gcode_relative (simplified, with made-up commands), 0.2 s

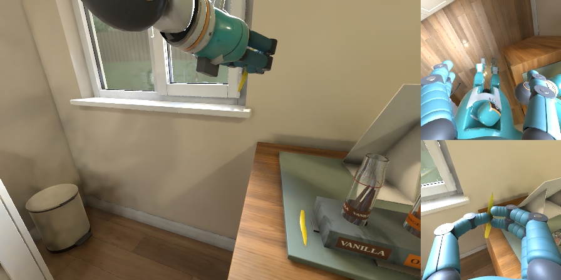R 362 -367 314, 9 -97 -22, -100 -8 -2, 1, tips 0 -10 129, 12 8 130, -12 7 130. L 440 -22 428, 0 0 -100, 0 -100 0, 126, tips 0 75 145, 12 -74 147, -12 -74 147. Base. Head -46 21. Camera 174 -67 294, 65 -67 -36, -72 -70 0

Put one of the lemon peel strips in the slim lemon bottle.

T1 G91 G1 X0.0 Y0.0 Z0.0 A0.0 B0.0 C0.0 S0.0
M100 (base) -17.5 -1.2 -5.7
